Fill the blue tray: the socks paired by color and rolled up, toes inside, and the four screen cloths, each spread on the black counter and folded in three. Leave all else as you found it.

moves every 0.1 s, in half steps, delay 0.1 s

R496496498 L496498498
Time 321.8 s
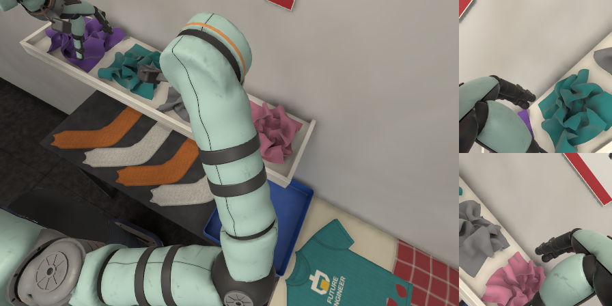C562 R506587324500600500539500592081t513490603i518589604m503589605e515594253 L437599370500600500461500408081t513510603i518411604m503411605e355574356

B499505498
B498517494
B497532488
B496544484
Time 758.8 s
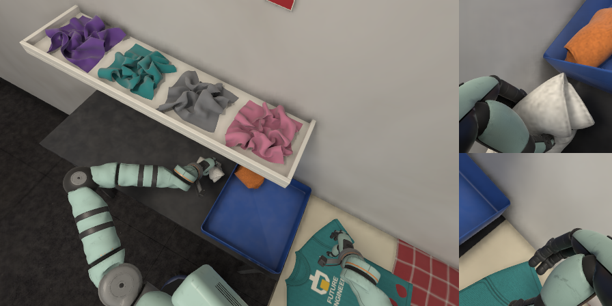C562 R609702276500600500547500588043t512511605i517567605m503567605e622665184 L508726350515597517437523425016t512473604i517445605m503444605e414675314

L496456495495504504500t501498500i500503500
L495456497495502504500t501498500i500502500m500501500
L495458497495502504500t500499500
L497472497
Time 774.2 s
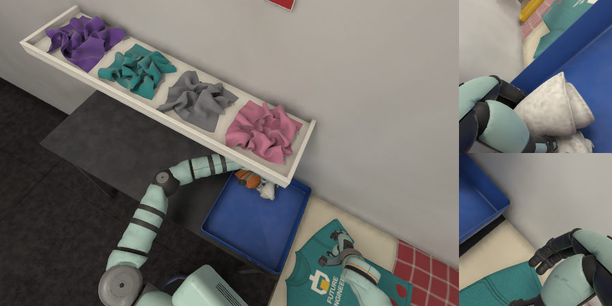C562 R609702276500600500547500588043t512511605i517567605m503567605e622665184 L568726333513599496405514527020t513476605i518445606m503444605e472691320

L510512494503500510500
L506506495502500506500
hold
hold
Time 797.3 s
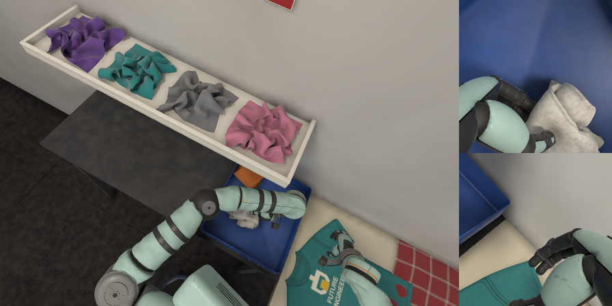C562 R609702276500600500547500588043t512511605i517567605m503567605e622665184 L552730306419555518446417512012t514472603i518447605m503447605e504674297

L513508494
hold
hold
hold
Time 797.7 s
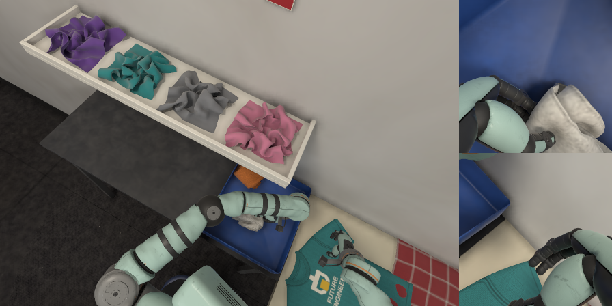C562 R609702276500600500547500588043t512511605i517567605m503567605e622664184 L555732305420557518445418512013t514472603i518447605m503447605e506677296

hold
hold
L499496498497500487500
L500494497494500474500
L499494498494500471500t500490497i500507498m500503498
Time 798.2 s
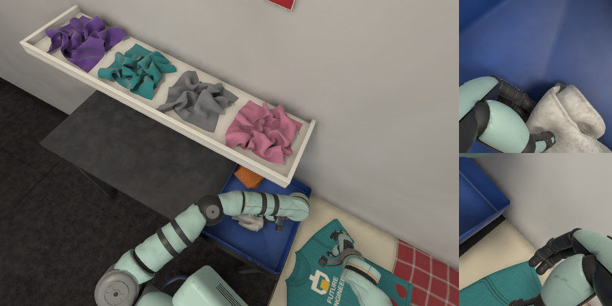C562 R609702275500600500547500588043t512511605i517567605m503567605e622664184 L556732305422560518441420513013t514472603i518447605m503447605e504676297

L497494500494500471500t499499500i500501500m500500499
L499494498492500472500t499504501i500498501m500498500
L499494498492500472500t499506501i500496501m500497501
L499494498493500470500t499506500i500495500m500496500
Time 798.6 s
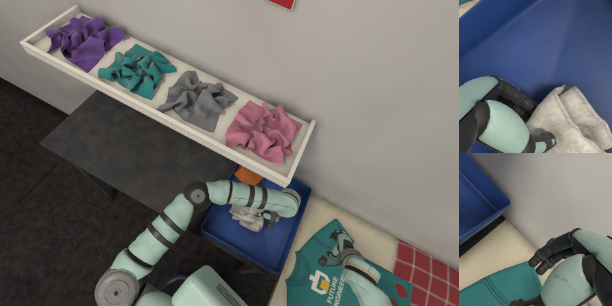C562 R609702276500600500547500588043t512511605i517567605m503567605e622664184 L557732305439578514424437517018t513476604i518445606m503445605e492675308

L500496500492500472500i500497500m500498500
L503496497492500475500t500506500i500495500m501495500
L507496496495500478500t500504500i500499500m500498500
L507496496495498478500t500507500i500496500m500496500
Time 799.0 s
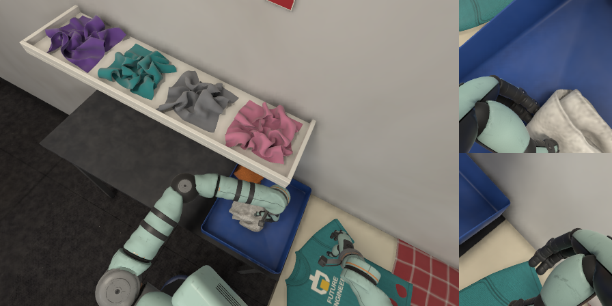C562 R609702276500600500547500588043t512511605i517567605m503567605e622664184 L558732304454588511414453520027t512481604i518441606m503441605e486677313

L507498496495500478500t500504500i500499500m500499500
L507498496496500480500t501507500i500495500m500495500
L507498496496500480500t501504500i500498500m500498500
L507496496494500477500t501505500i500496500m500496500
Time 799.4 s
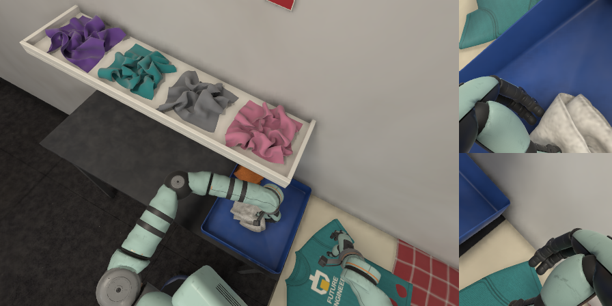C562 R609702276500600500547500588043t512511605i517567605m503567605e622664184 L561732304469595508408468521037t512487605i518438606m503438605e481680316

L507494496492500475500
L506496498495500475500
L506496498495500475500t500499500m500499500
hold
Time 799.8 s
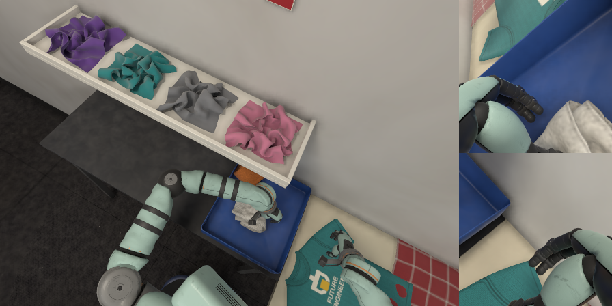C562 R609702276500600500547500588043t512511605i517567605m503567605e622664184 L564732303486599503403486522046t513493605i518434606m503434606e475685318

L499496498499500496500t500497500
Lt500496500
hold
Lt500496500
Lt500496499
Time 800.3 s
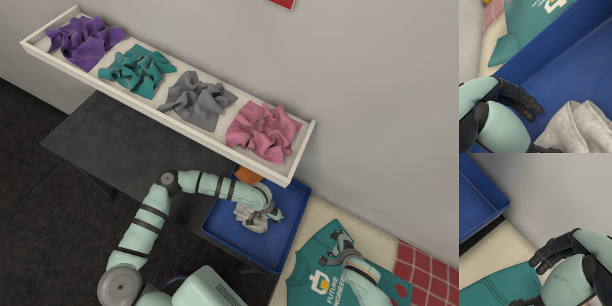C562 R609702276500600500547500588043t512511605i517567605m503567605e622664184 L564732303492600502403492522043t513490605i518434606m503434606e473687319

L497498500
L498500501
hold
L499498498t500499500
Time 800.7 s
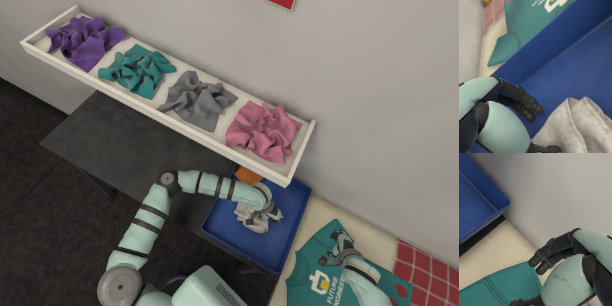C562 R609702276500600500547500588043t512511605i517567605m503567605e622664184 L565732303492600502403492522041t513487604i518434606m503434606e473687319

hold
Lt500500501
hold
L496496498499500498500t500501501i500499500m500499500
L496482498499500496500
L497468500498500491500t500501500i500498500
L497460500497500490500m500499500
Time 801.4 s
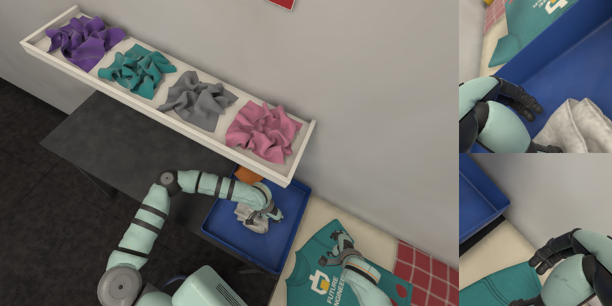C562 R609702276500600500547500588043t512511605i517567605m503567605e622664184 L565730303494600501403494522042t513488605i518433606m503433606e472686320

L496460498498500491500t500502500m500498500
L479464500500500500500t500506500i500495500m500494500
L460468502502500509500t500502500i500499500m500498500
L453470503503500513500t500506500i500494500m500494500
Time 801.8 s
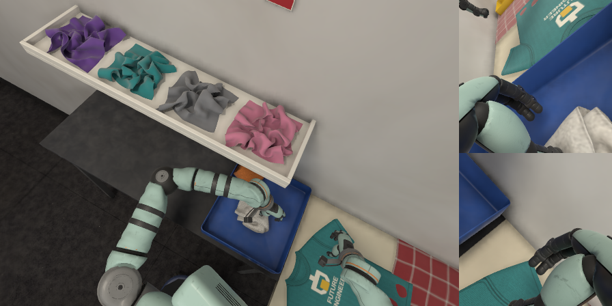C562 R609702276500600500547500588043t512511605i517567605m503567605e622664184 L563723303498600500402498522046t513490605i518431606m503431606e469684320

L451470504503500513500t500502500i500498500m500498500
L451470504503500513500t500508500i500492500m500493500
L451470504502500514500t500503500i500497500m500498500
L451470504502500514500t500507500i500493500m500493500
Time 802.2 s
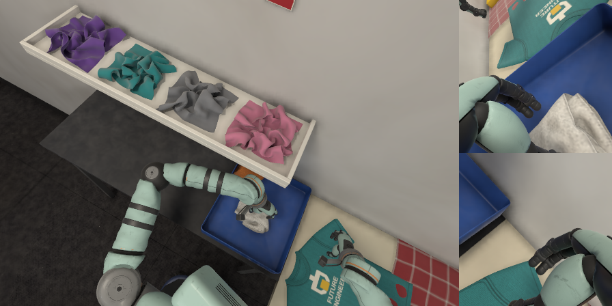C562 R609702276500600500547500588043t512511605i517567605m503567605e622664184 L551716304488599503403487522059t513496605i518425606m503425606e462675321

L453472503503500513500t500510499i500490499m500490499
L470482502502500509500t500511499i500489499m500488500
L487492500
Lm500496500
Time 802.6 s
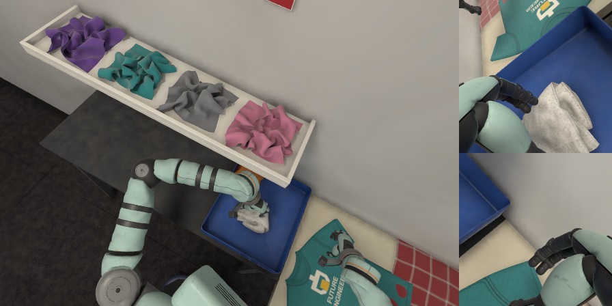C562 R609702275500600500547500588043t512511605i517567605m503567605e622664184 L544712305480598505404480521080t513507604i518414605m503414605e458671321

hold
L502498499t500501500
L517512501498504494500
L535528504497510487500i500499500m500499500
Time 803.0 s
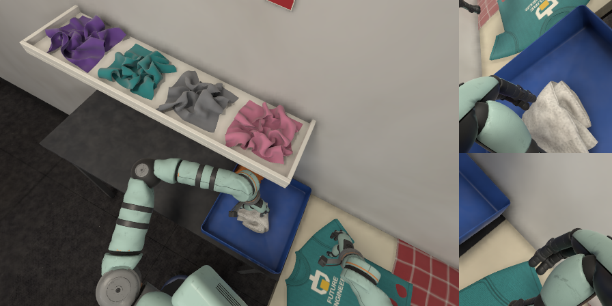C562 R609702276500600500547500588043t512511605i517567605m503567605e622664184 L544712305480598505404480521081t512509604i518412605m503412605e459671321

L544536505497510484500e527544504
L546538505497510484500t500501500e527546501
L546538505496512483500m500499500e528552500
L544534505496510483500
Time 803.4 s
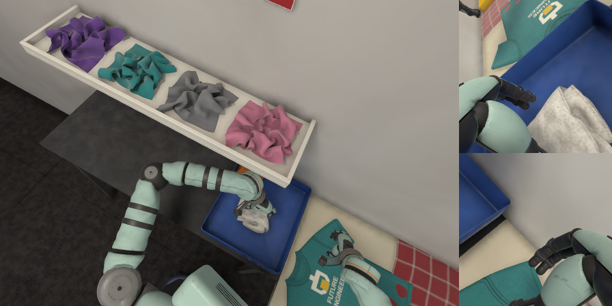C562 R609702276500600500547500588043t512511605i517567605m503567605e622665184 L553720307490599503405489529081t512510604i518412605m503411605e464680321

L525534502497506490500
L507532499
L499530498502500499500
L499530498503500500500
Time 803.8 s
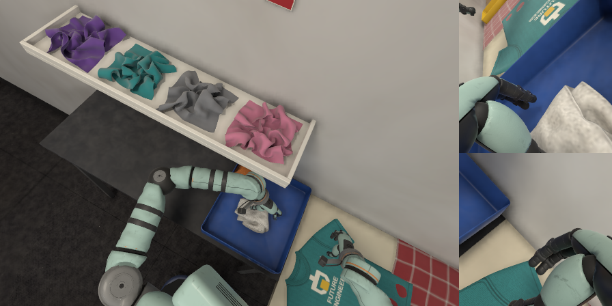C562 R609702276500600500547500588043t512511605i517567605m503567605e622665184 L560729307497600500406497534081t512510603i518413605m503411605e467689321

L499530498501500502500
L497528500
L497518500
hold
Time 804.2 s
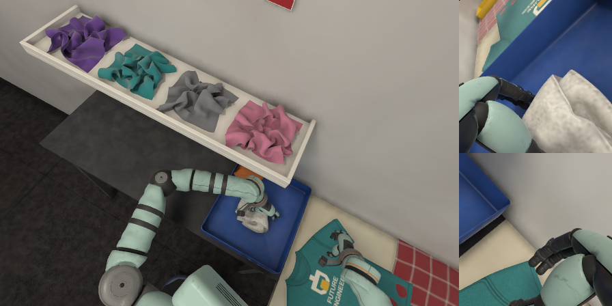C562 R609702276500600500547500588043t512511605i517567605m503567605e622665184 L560736307496600501406496534081t512510603i518413605m503411605e468693321

hold
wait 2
Lt501500500
Lt500496502i500502501m500504500
L499496498501500502500t500491502i500503501m500501500
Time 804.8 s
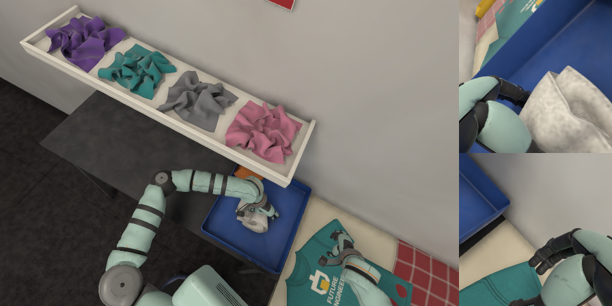C562 R609702276500600500547500588043t512511605i517567605m503567605e622665184 L560736307496600501406496534081t513510603i518413605m503411605e468693321

Lt500494501i500501500m500501500
Li500504500m500505500
L496498498501500502500t500493500i500508500m500510500
Lt500499501i499500500m501500500
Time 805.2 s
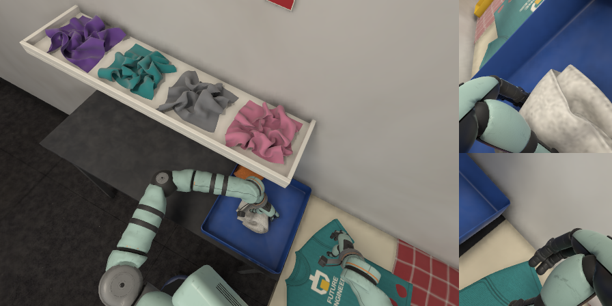C562 R609702276500600500547500588043t512511605i517567605m503567605e622665184 L560736307495600502406495534076t512505604i518418606m503415605e468693321

Lt500495501i500499500m500499500
L499496498t500501499i500497499m500503500
L499496498501500502500t500494499i500506499m500511500
Lt500492499i500507499m500511500
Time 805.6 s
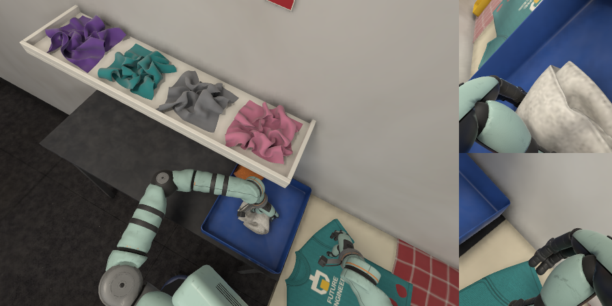C562 R609702276500600500547500588043t512511605i517567605m503567605e622665184 L560736307494600502406494534070t512502605i518419607m503418605e469692321

L499498498500500503500t500491500m500512500
L499498498501500504500t500489500i500506499m500511500
Lt500489500i500510500m500512500
L497496500503500503500t500490500i500511500m500505500
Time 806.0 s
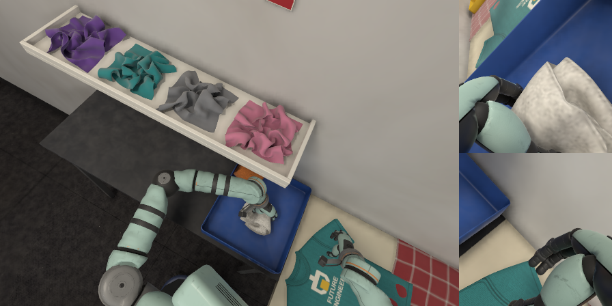C562 R609702276500600500547500588043t512511605i517567605m503567605e622665184 L560736307492600503406491534049t512492605i517427605m504433606e470691320

L497496500501500504500t500490500i500511500m500506500
L499496498501500504500t500495500i500505500
Lt501497499i500503499m500505499
L499496498501500502500t501492498i500506499m500507499
